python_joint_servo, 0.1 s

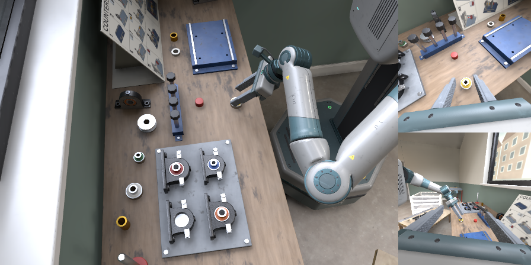R joints 1 46 24 118 -53 75 -44, 458 -301 253, 26 96 -7, 96 -27 -10, 128. L joints 60 33 -77 135 37 -91 -115, 526 44 57, 51 -27 -82, -47 -88 0, 54. Torso joints 661. Camera 727 674 937, -5 -50 -86, -99 17 -4
right.servo_j([0.022, 0.796, 0.410, 2.065, -0.921, 1.314, -0.776])
right.gripper.move(0.128)
left.servo_j([1.055, 0.571, -1.340, 2.361, 0.650, -1.582, -2.011])
left.gripper.move(0.054)
torso.move(0.661)

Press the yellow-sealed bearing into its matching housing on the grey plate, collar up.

left.servo_j([1.051, 0.566, -1.344, 2.355, 0.646, -1.573, -2.017])
